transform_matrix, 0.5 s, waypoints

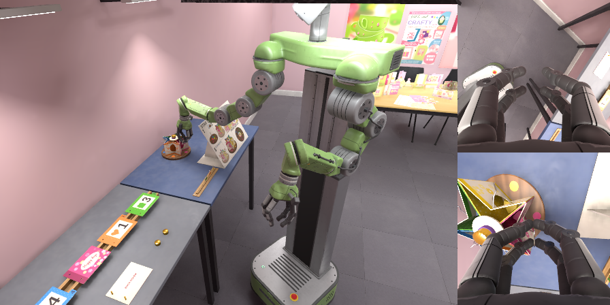R 251 -762 113, 7 -12 -99, -50 85 -14, 0, tips 18 -7 146, 18 6 146, -18 8 146, -18 -7 147. L 407 186 247, 33 2 -94, 84 -46 28, 24, tips 19 20 147, 18 -20 146, -18 -20 146, -18 20 146. Base. Camera 926 647 952, -50 -69 -53, -79 61 -4
right matrix: -0.862 -0.501 0.071 0.251 -0.506 0.855 -0.115 -0.762 -0.003 -0.135 -0.991 0.113; gripper: 0.000; thumb: 0.018 -0.007 0.146; index: 0.018 0.006 0.146; middle: -0.018 0.008 0.146; ring: -0.018 -0.007 0.147
left matrix: 0.426 0.843 0.327 0.407 0.889 -0.458 0.022 0.186 0.169 0.281 -0.945 0.247; gripper: 0.024; thumb: 0.019 0.020 0.147; index: 0.018 -0.020 0.146; middle: -0.018 -0.020 0.146; ring: -0.018 0.020 0.146
base: 0.000 0.000 0.000

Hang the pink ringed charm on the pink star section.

right matrix: -0.862 -0.501 0.071 0.253 -0.506 0.854 -0.117 -0.764 -0.002 -0.137 -0.991 0.111; thumb: 0.018 -0.005 0.145; index: 0.018 0.003 0.144; middle: -0.018 0.003 0.144; ring: -0.018 -0.001 0.144
left matrix: 0.426 0.844 0.327 0.408 0.889 -0.458 0.022 0.186 0.168 0.281 -0.945 0.247
